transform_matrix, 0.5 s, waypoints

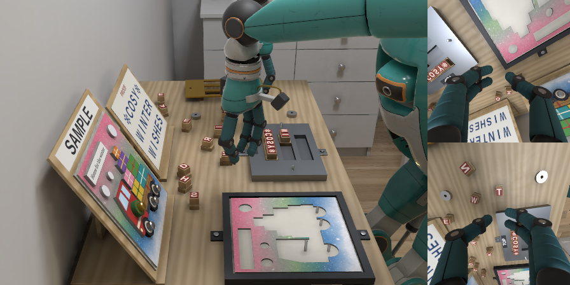R 465 -78 942, 1 1 -100, -96 29 0, 21, tips 0 -20 145, 12 18 146, -12 18 146. L 561 208 954, 1 -1 -100, 73 68 0, 21, tips 0 20 146, 12 -18 147, -12 -18 146. Base. Camera 759 965 1408, -17 -86 -49, -98 20 -1
right matrix: -0.294 -0.956 0.008 0.465 -0.956 0.294 0.013 -0.078 -0.015 -0.004 -1.000 0.942; gripper: 0.021; thumb: 0.000 -0.020 0.145; index: 0.012 0.018 0.146; middle: -0.012 0.018 0.146
left matrix: -0.684 0.729 0.006 0.561 0.729 0.684 -0.013 0.208 -0.014 -0.004 -1.000 0.954; gripper: 0.021; thumb: 0.000 0.020 0.146; index: 0.012 -0.018 0.147; middle: -0.012 -0.018 0.146
base: 0.000 0.000 0.000

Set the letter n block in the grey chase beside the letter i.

right matrix: -0.078 -0.997 -0.012 0.501 -0.997 0.078 -0.005 -0.173 0.006 0.011 -1.000 0.924; gripper: 0.020; index: 0.012 0.018 0.147
left matrix: -0.684 0.729 0.006 0.561 0.729 0.684 -0.013 0.209 -0.014 -0.004 -1.000 0.954; gripper: 0.022; middle: -0.012 -0.019 0.147
